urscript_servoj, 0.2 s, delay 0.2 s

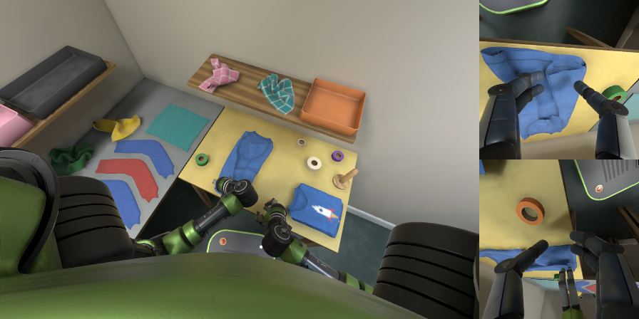R joints -62 -39 127 -51 -73 -73, 272 -74 75, 30 27 -92, -87 48 -15, 33, tips 0 -26 146, 12 24 147, -12 25 147. L joints -46 -14 112 -52 -109 -69, 355 105 64, 25 12 -96, 27 94 19, 46, tips 0 32 146, 12 -31 147, -12 -31 147. Torso joints 670. Base. Camera 94 8 876, 45 6 -89, 13 -99 0
servoj([-1.0899, -0.6729, 2.2192, -0.8940, -1.2803, -1.2783]) # right
rq_move(188) # right
set_thumb([0.000, -0.026, 0.146]) # right
set_index([0.012, 0.024, 0.147]) # right
set_middle([-0.012, 0.025, 0.147]) # right
servoj([-0.8084, -0.2523, 1.9487, -0.9109, -1.9001, -1.2032]) # left
rq_move(163) # left
set_thumb([0.000, 0.032, 0.146]) # left
set_index([0.012, -0.031, 0.147]) # left
set_middle([-0.012, -0.031, 0.147]) # left
set_torso([0.670])
set_base([0.000, 0.000, 0.0000])

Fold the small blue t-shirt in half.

set_index([0.012, 0.025, 0.147]) # right
set_middle([-0.012, 0.024, 0.147]) # right
servoj([-0.7899, -0.2737, 2.0103, -0.8924, -1.8955, -1.2045]) # left
rq_move(162) # left
set_base([0.000, 0.000, 0.0003])
